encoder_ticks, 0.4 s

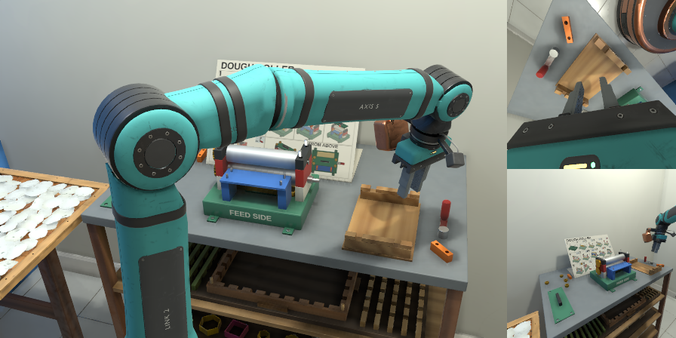R joints 63 -1 103 10 81 -98, 355 -493 145, 13 12 -98, -55 83 3, 30. Base. Camera -545 -185 737, 86 1 -50, -2 -100 -5
2765,2037,3218,2161,2969,931,30,0,0,2048

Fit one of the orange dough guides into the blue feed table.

2856,2084,3252,2188,2870,915,30,0,0,2048
